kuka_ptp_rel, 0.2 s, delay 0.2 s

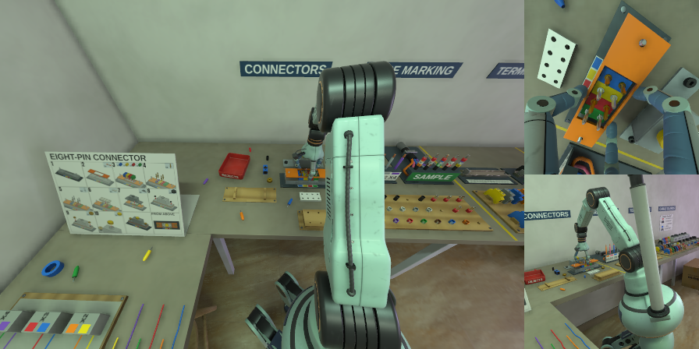R joints 52 27 95 10 54 -12, 302 -402 56, -3 2 -100, 69 -72 -3, 71, tips 0 -47 147, 36 21 147, -36 21 146. Torso joints 157. Base. Head -45 45. Camera 39 153 609, 50 -50 -71, -70 -71 0

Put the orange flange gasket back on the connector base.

PTP_REL {A1 -0.13, A2 0.64, A3 0.23, A4 0.11, A5 -0.86, A6 -0.07}
GRIP(55.5)
